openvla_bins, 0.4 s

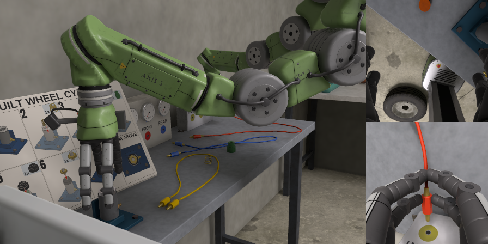R 183 -46 1668, 31 83 46, -54 55 -64, 0, tips 18 -4 147, 18 5 148, -18 12 145, -18 -13 146. L -146 113 705, 4 96 26, -5 -26 96, 126, tips 18 74 147, 18 -74 147, -18 -74 147, -18 74 147. Base. Camera 453, -4 -97 -26

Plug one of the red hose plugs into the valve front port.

127 128 129 127 126 129 0 128 128 128 128 128 128 128 128 128 128 128 128 128 128 128 128 128 128 255 128 128 128 128 128 128 128 128 128 128 128 128 128 128 128
